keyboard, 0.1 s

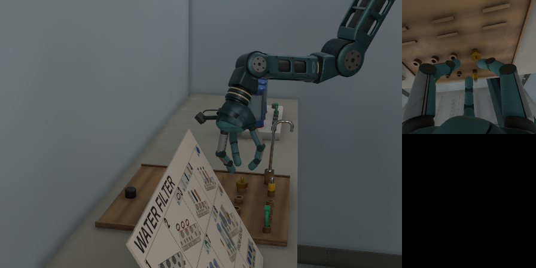R 103 464 1180, 13 99 -4, 77 -8 64, 39, tips 0 -28 152, 24 14 152, -24 14 152. Base. Camera 554, 0 31 95, 100 -1 0

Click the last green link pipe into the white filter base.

> d5 s27 q2
